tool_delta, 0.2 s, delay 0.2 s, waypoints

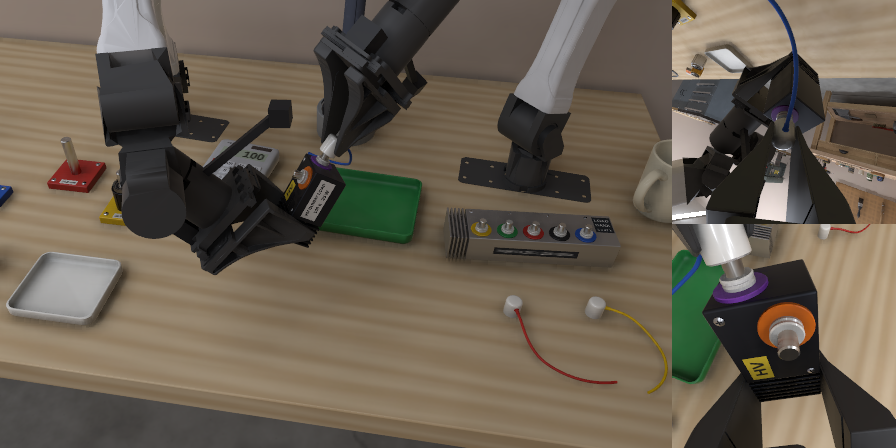R -36 478 540, 68 73 7, 27 -17 -95, 50. L 6 392 577, -63 65 -42, 66 16 -74, 19. Camera 1385, 1 67 75, 100 -2 0

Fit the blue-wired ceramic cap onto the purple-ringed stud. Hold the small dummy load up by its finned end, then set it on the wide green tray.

R500500500500499499490 L500499502501500500491
